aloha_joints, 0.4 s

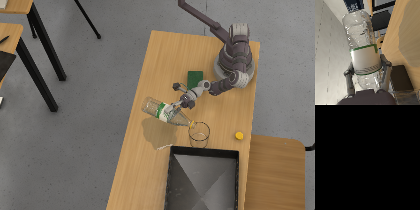R joints -50 94 -33 110 81 -49 32, 387 41 124, 100 5 0, 0 -2 -100, 61. Camera 827 681 1546, -27 -43 -86, -78 62 -6
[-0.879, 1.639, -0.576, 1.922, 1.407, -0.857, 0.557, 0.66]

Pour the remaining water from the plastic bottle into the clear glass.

[-0.938, 1.679, -0.633, 1.940, 1.375, -0.807, 0.569, 0.64]
